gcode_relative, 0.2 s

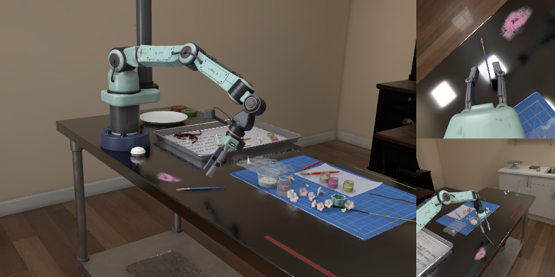R 479 10 58, -25 -49 -84, -90 45 1, 30. Camera 1369 -658 472, -77 57 -29, 59 81 3

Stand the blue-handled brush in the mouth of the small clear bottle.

G91 G1 X-0.1 Y0.2 Z-3.4
